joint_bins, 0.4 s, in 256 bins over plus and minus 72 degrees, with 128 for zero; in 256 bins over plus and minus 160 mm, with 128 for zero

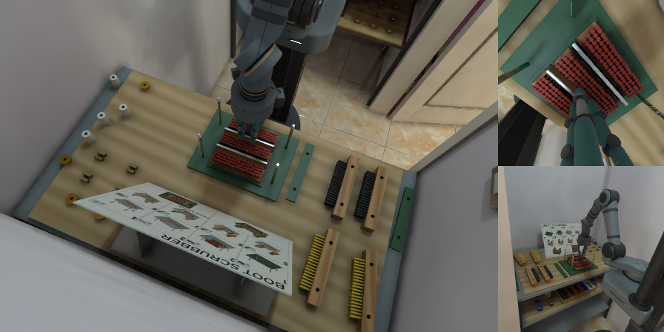R joints -35 37 19 129 -10 38 -100, 469 83 82, 0 -1 -100, 100 0 0, 19. Torso joints 757. Base. Camera 887 205 838, -40 -11 -91, -37 93 5

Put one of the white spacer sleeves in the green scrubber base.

135 129 115 116 121 157 114 87 128 128 128 128
